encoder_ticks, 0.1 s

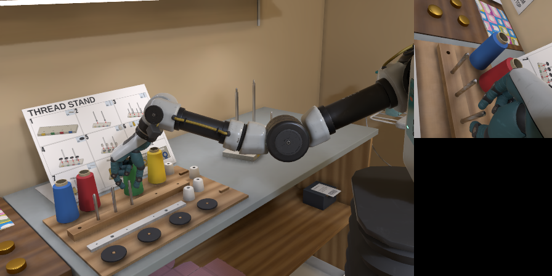R joints 61 -13 50 0 -72 -11, 712 -68 87, 0 0 -100, 94 34 0, 10, tips 15 29 124, 15 65 125, 7 44 74, -10 40 66, -22 39 59. Torso joints 332. Base. Camera 250 715 523, 28 -90 -34, -96 -28 -5
2737,1899,2611,2044,1234,1924,10,15,29,124,15,65,125,7,44,74,-10,40,66,-22,39,59,332,0,0,2048

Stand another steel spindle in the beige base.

2732,1899,2605,2044,1247,1923,6,15,33,123,15,62,124,6,44,74,-10,40,65,-21,39,59,332,0,0,2048
